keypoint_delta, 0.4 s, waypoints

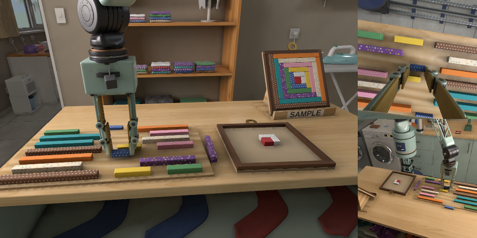R -165 329 569, 0 100 0, -100 0 -10, 48. Base. Camera 371, 0 40 92, 100 0 0

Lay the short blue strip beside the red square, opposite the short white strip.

R540464507491499509510499492
